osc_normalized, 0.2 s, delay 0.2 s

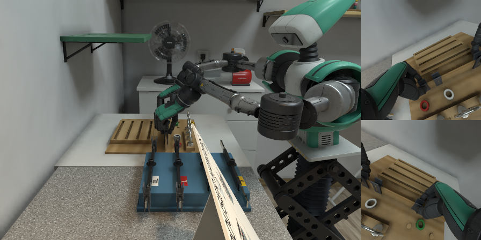R 556 -142 59, 0 26 -97, 100 -1 -1, 2, tips 15 35 125, 16 59 126, 6 43 74, -10 40 66, -21 40 59. L 558 44 60, 0 -26 -97, -100 1 0, 2, tips 15 -33 125, 16 -58 126, 6 -43 74, -10 -40 66, -22 -39 59. Base. Camera 552 1062 421, -4 -95 -30, -100 4 2

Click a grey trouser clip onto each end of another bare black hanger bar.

[0.002, 0.005, 0.046, 0.000, 0.000, 0.000, 1.00, 0.000, 0.000, 0.000, 0.000, 0.000, 0.000, 0.000, 0.001, -0.016, 0.000, 0.000, -0.016, 0.006, 0.000, -0.009, -0.004, -0.001, 0.042, 0.000, 0.000, 0.000, 1.00, 0.005, -0.006, -0.003, 0.000, 0.000, 0.000, 0.000, -0.001, -0.015, 0.000, 0.000, -0.015, -0.001, 0.003, -0.009, 0.000, 0.000, 0.000]
